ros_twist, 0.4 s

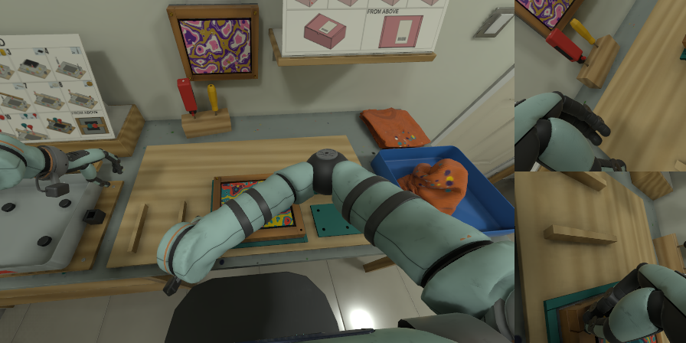R 280 92 75, -1 -32 -95, 86 49 -17, 0, tips 11 35 104, 17 39 105, 3 41 105. L 425 340 167, 0 0 -100, -94 35 0, 28, tips 13 -19 105, 18 -60 106, 3 -59 105. Base. Camera 127 -4 573, 57 -6 -82, -8 -100 1

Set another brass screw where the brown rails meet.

right_twist: {linear: {x: 0.001, y: 0.000, z: -0.010}, angular: {x: 0.00, y: 0.00, z: 0.00}}
right_gripper: {position: 0.000}
right_thumb: {thumb_x: 0.000, thumb_y: 0.000, thumb_z: 0.000}
right_index: {index_x: 0.001, index_y: 0.005, index_z: 0.001}
right_middle: {middle_x: 0.000, middle_y: 0.000, middle_z: 0.000}
left_twist: {linear: {x: 0.000, y: 0.000, z: 0.000}, angular: {x: 0.00, y: 0.00, z: 0.00}}
left_gripper: {position: 0.028}
left_thumb: {thumb_x: 0.000, thumb_y: 0.000, thumb_z: 0.000}
left_index: {index_x: 0.000, index_y: 0.000, index_z: 0.000}
left_middle: {middle_x: 0.000, middle_y: 0.000, middle_z: 0.000}
cmd_vel: {linear: {x: 0.000, y: 0.000}, angular: {z: 0.000}}
